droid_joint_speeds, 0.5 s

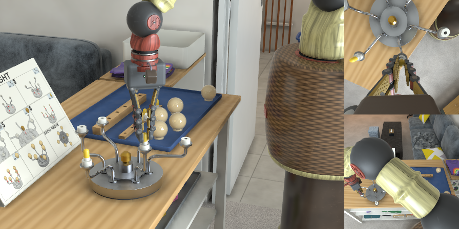R joints -37 30 32 77 1 41 109, 543 385 1053, 1 2 -100, -96 -30 -2, 12. Torso joints 412. Base. Camera 436 1673 1602, 3 -93 -36, -100 -3 0

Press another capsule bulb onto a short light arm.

[0.00, -0.05, -0.02, 0.02, 0.00, 0.06, 0.00, 1.00, 0.000, 0.000, 0.000, 0.000]
